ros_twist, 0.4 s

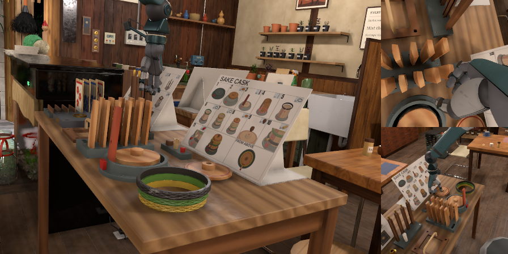R 487 356 216, -38 -49 -78, 47 63 -62, 13, tips 17 48 121, 23 75 100, 4 77 105. Base. Camera 360 -691 323, 26 94 -20, 96 -25 9

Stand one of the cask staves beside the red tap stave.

twist: {linear: {x: 0.032, y: 0.099, z: -0.020}, angular: {x: 0.02, y: -0.02, z: -1.22}}
gripper: {position: 0.013}
thumb: {thumb_x: 0.000, thumb_y: 0.000, thumb_z: 0.000}
index: {index_x: 0.000, index_y: 0.000, index_z: 0.000}
middle: {middle_x: 0.000, middle_y: 0.000, middle_z: 0.000}
cmd_vel: {linear: {x: 0.000, y: 0.000}, angular: {z: 0.000}}
